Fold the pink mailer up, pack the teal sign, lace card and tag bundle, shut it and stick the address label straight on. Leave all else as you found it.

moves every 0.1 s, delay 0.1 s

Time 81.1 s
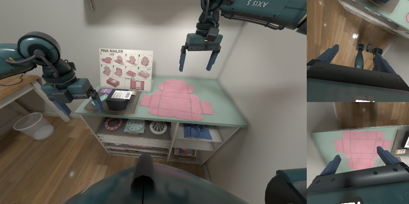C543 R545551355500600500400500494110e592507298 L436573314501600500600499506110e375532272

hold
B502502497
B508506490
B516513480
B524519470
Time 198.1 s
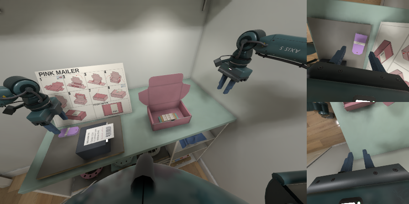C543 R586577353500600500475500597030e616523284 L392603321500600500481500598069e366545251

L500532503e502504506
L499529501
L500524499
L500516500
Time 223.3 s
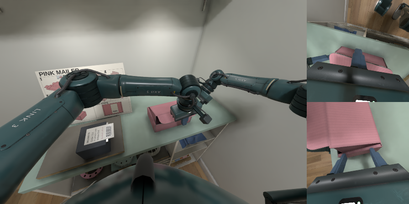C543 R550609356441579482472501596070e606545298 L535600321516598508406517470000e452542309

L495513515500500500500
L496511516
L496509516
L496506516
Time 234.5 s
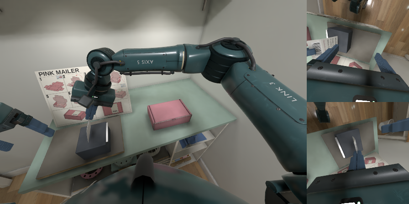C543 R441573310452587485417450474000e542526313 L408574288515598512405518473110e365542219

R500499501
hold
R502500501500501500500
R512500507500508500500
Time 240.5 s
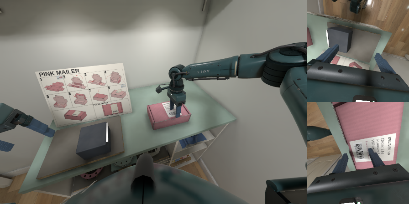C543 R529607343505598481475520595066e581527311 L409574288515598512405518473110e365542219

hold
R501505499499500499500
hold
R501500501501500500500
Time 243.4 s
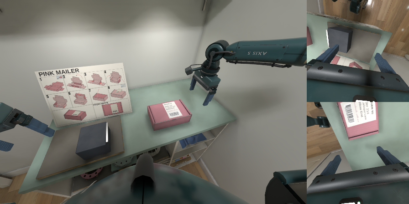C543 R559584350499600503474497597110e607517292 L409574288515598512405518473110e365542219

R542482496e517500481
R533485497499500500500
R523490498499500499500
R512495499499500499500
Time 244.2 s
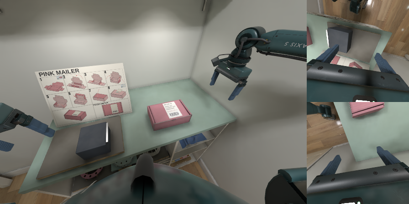C543 R580575348500600500474500597110e615517282 L409574288515598512405518473110e365542219

hold
hold
hold
hold
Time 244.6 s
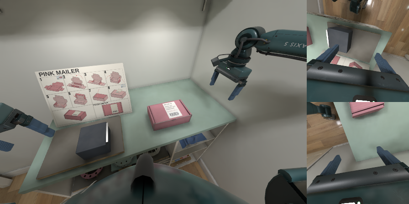C543 R580575348500600500474500597110e615517282 L409574288515598512405518473110e365542219

hold
hold
hold
hold
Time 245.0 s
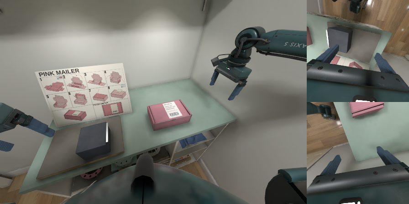C543 R580575348500600500474500597110e615517282 L409574288515598512405518473110e365542219

done
